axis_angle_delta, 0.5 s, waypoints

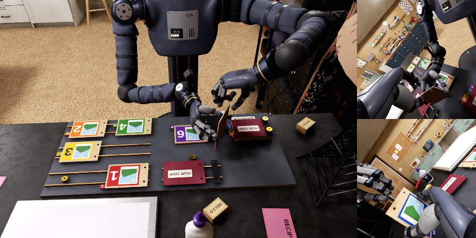R 555 103 881, 53 84 -5, 84 -54 -4, 86, tips 15 -2 124, 23 100 126, 7 98 125, -10 43 56, -22 42 51. L 561 114 977, 7 -21 -98, 39 91 -17, 26, tips 15 -26 124, 24 -67 125, 7 -67 125, -10 -40 66, -22 -40 59. Base. Camera 1180 -25 1491, -74 -1 -68, 2 100 -4

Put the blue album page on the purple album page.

right position: -0.7 -1.0 2.1; rotation: -0.94 0.21 0.28 16.1; gripper: 7.1; thumb: 0.0 1.1 0.1; index: 0.0 -0.4 0.1; middle: 0.0 -0.9 0.0; ring: 0.0 -0.1 0.0; little: 0.0 0.0 0.0
left position: -1.2 3.6 2.6; rotation: 0.06 0.13 0.99 33.1; gripper: 2.6; thumb: 0.0 0.0 0.0; index: 0.0 0.0 0.0; middle: 0.0 0.0 0.0; ring: 0.0 0.0 0.0; little: 0.1 0.1 0.1
base: 0.0 0.0 0.0
